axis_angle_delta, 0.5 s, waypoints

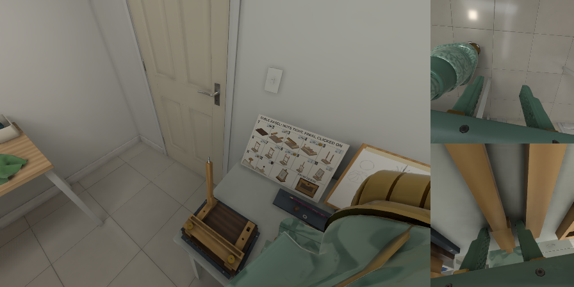R 99 -272 16, -19 48 -85, -93 -37 0, 39. L 354 401 369, -1 0 -100, 98 18 -1, 54. Base. Head -35 42. Camera 98 -48 764, 61 -43 -67, -57 -82 0

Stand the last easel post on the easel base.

right position: -0.1 -0.1 2.2; rotation: -0.57 -0.82 0.00 0.5; gripper: 0.0
left position: 0.0 0.0 0.0
base: 0.0 0.0 0.0
head: 0.1 0.0
